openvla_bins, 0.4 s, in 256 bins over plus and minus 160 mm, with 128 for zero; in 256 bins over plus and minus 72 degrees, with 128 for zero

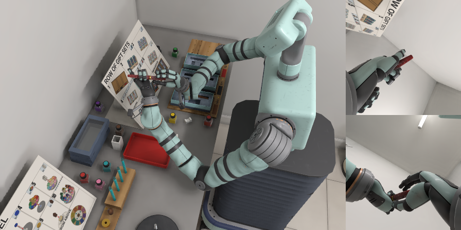R -59 -137 1157, -94 -3 -33, 31 -43 -85, 34, tips 13 15 105, 20 62 106, 6 63 105. L -114 -172 1103, -5 -75 -66, 18 65 -74, 0, tips 54 -80 67, 19 -38 47, 4 -37 45. Base. Camera 1142, 0 -61 -79

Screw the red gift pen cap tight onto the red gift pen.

128 128 128 174 130 145 109 128 128 128 128 128 128 128 128 128 126 119 137 98 128 118 0 128 128 128 128 128 128 128 128 128 128 128 128
